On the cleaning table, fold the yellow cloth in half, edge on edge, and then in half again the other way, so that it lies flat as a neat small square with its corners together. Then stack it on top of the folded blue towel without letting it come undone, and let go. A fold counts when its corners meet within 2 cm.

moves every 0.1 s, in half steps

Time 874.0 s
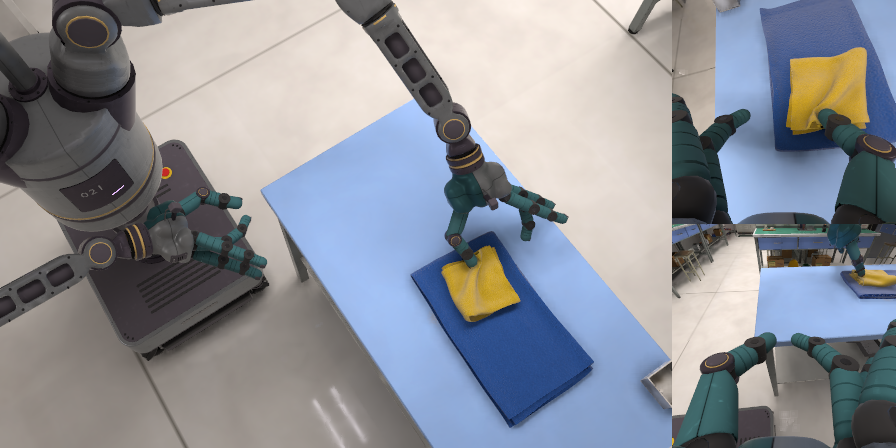C568 R420877406583537543546500411024t500472732i537664707m500525734r463660711e261809309 L584885385538571441409516461120t500576732i537339709m500427734r463335706e478757490

L511496512
L507496508
hold
hold
hold
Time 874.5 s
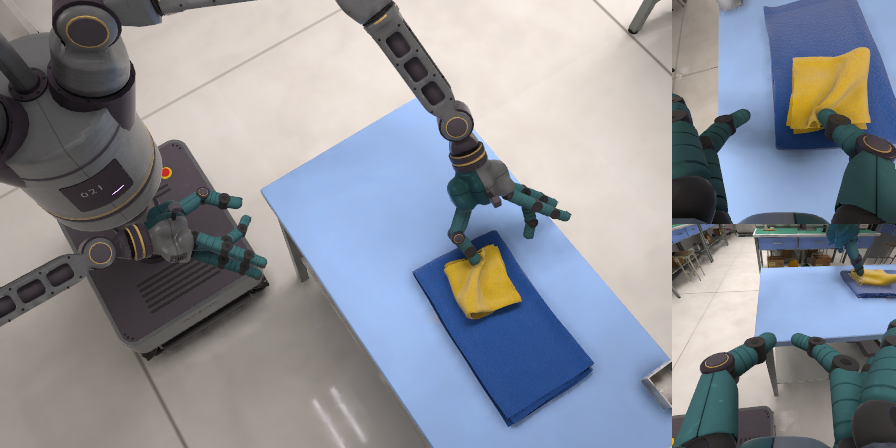C568 R420877406583537543546500411024t500472732i537664707m500525734r463660711e261809309 L586885386538571441409516461120t500575732i537339709m500427734r463335706e478758490

hold
L494496497
L490496494
L486494492
L484494493
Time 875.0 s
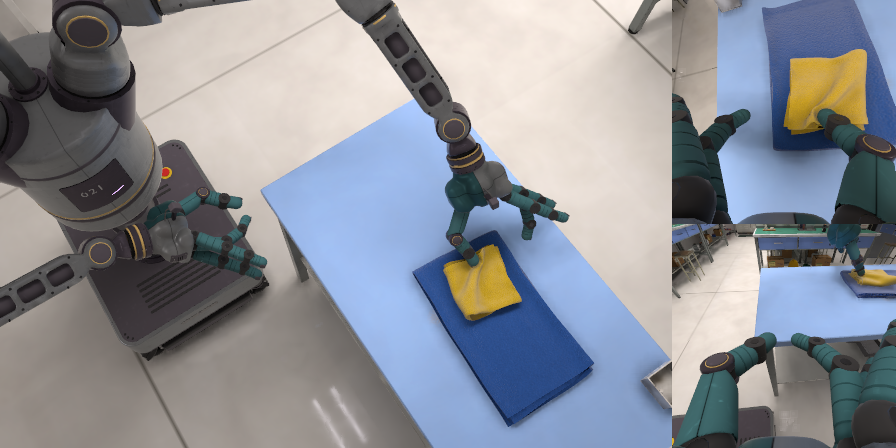C568 R420877406583537543546500411024t500472732i537664707m500525734r463660711e261809309 L584885385538571441410516461119t500575732i537339709m500427734r463335706e478757490

L484496493
L488496495
L492496498t500501500
hold
hold
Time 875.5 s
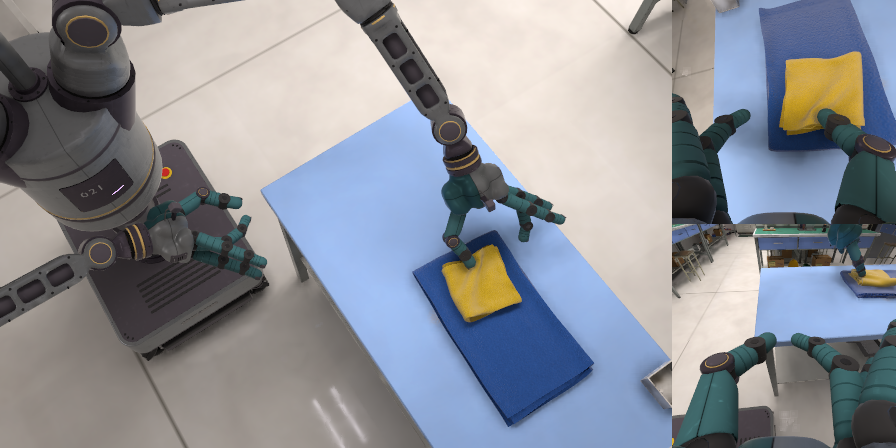C568 R420877406583537543546500411024t500472732i537664707m500525734r463660711e261809309 L583885384539571441410516461119t500575732i537339709m500427734r463335706e478756490

hold
L494494497
L490494494
L488496495t500502500
L488496495
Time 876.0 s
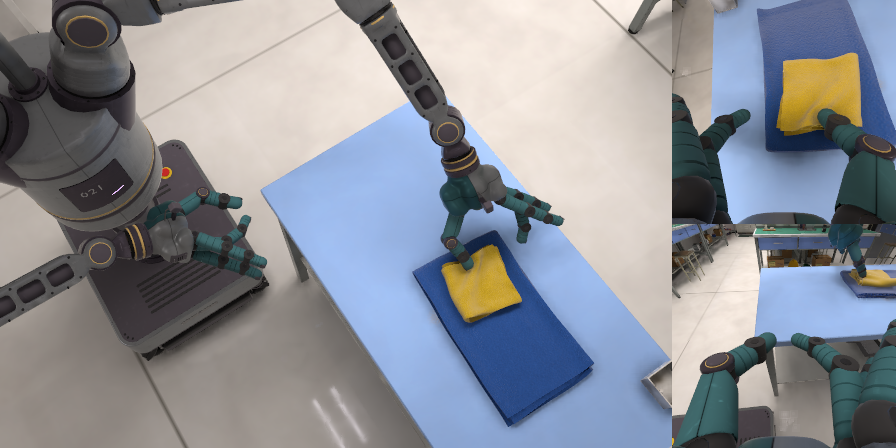C568 R420877406583537543546500411024t500472732i537664707m500525734r463660711e261809309 L581885383538571441410516461119t500575732i537339709m500427734r463335706e478756490

L488494495
L490494494
hold
hold
hold
hold
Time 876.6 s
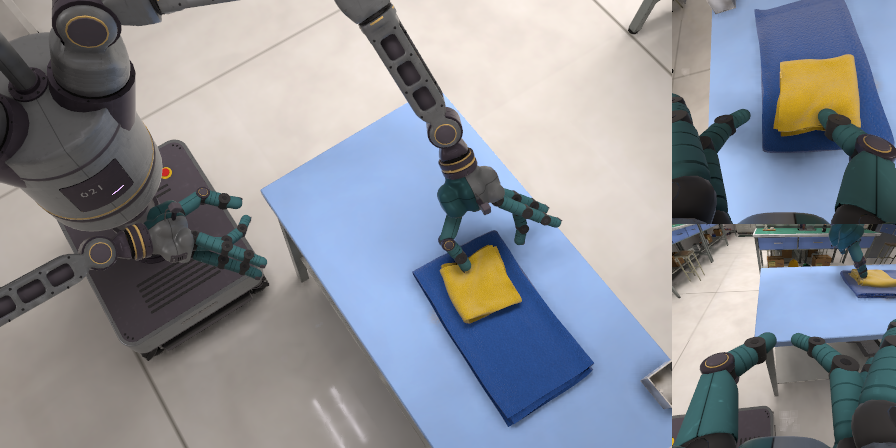C568 R420877406583537543546500411024t500472732i537664707m500525734r463660711e261809309 L580885382538571441410516461120t500576732i537339709m500427734r463335706e478755490

L492494498
L488494495
L487496494
L487496494
L490496494t500501499
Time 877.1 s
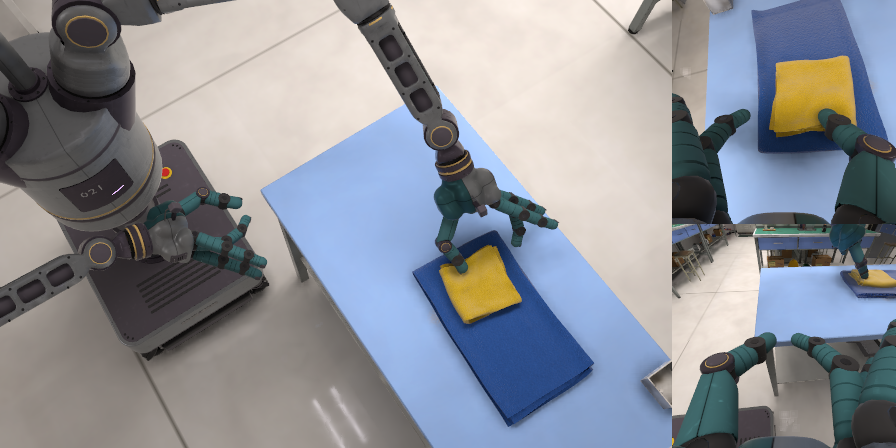C568 R420877406583537543546500411024t500472732i537664707m500525734r463660711e261809309 L578885380539571441410516461120t500576732i537339709m500427734r463335706e478754489

L495494499
hold
hold
L497482499t500500501
L497470499
L498462501
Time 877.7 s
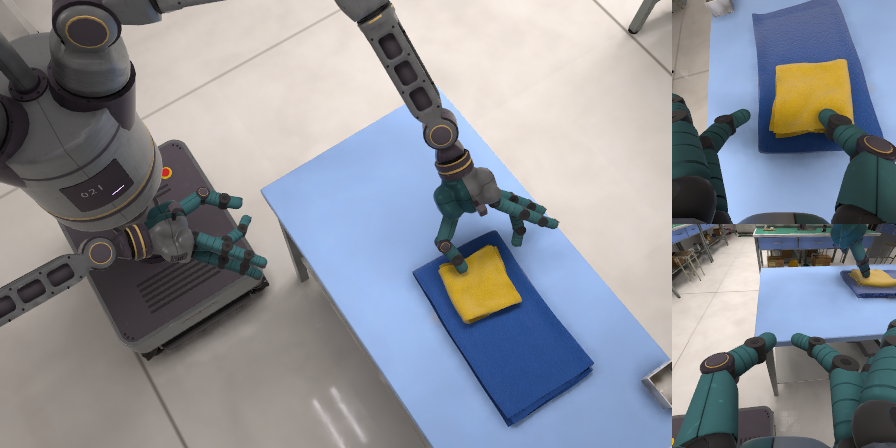C568 R420877406583537543546500411024t500472732i537664707m500525734r463660711e261809309 L578883380539571441410516460121t500576732i537339709m500427734r463335706e478751490

L497462502t500499500
L495462503498500501500
L490464506496498500500
L479472516487494498500
L472480523485494497500
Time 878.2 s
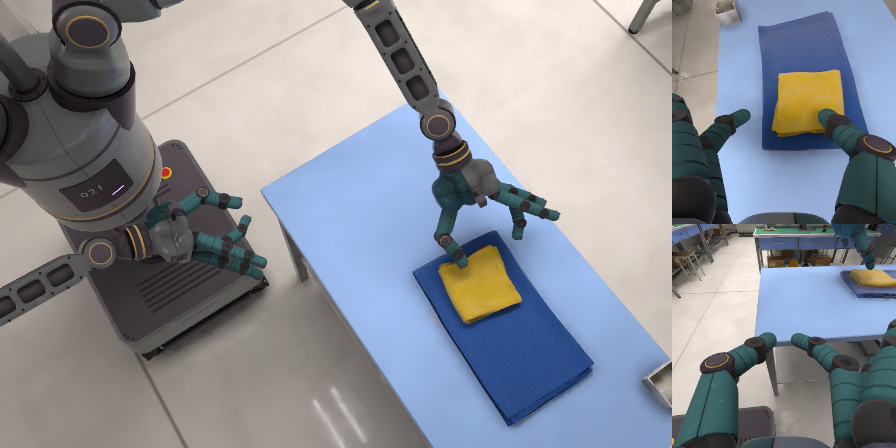C568 R420877406582537543546500411024t500472732i537664707m500525734r463660711e261809309 L576874382541569440411515457120t500576732i537339709m500427734r463335706e477745495

L480486518487496498500
R498496501500500500500
hold
R497498499 L496498498
L493496504497500499500
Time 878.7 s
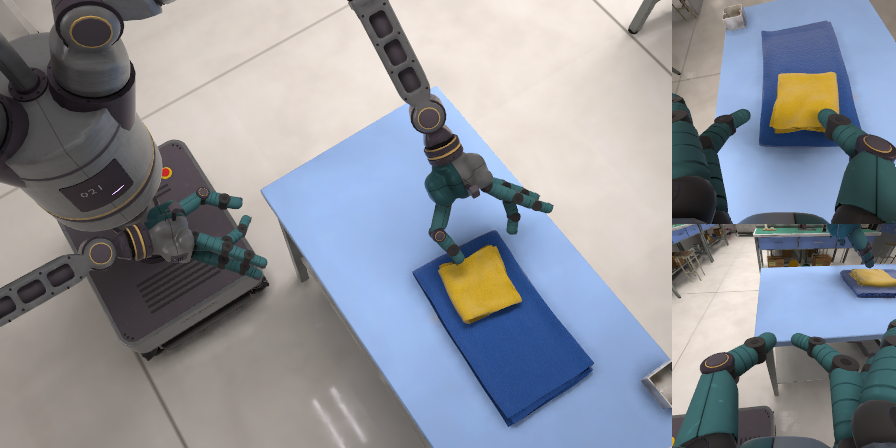C568 R420877406582537543546500411024t500472732i537664707m500525734r463660711e261808309 L573873384542566437412514455120t500575732i537339709m500427734r463335706e475748502

L478498517487496498500
L461500532476490495500
R498496504 L452502541471486494500
L451500539468486493500
L452502537467488494500
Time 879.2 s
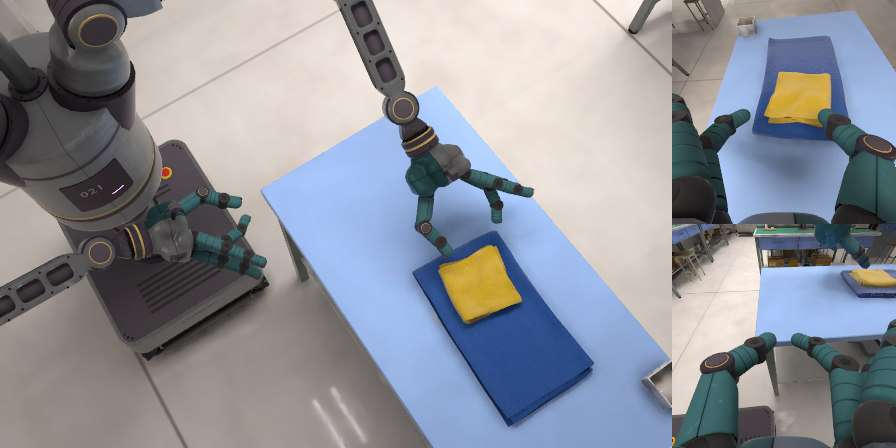C568 R420876406582537543546500411024t500472732i537664707m500525734r463660711e261808309 L564874391550553432417508445120t500575732i537339710m500427734r463335706e466766526

R499498498 L455506537468490493500
L462514538474492494500
L469524534481494495500
L475528526486498496500
L482526517
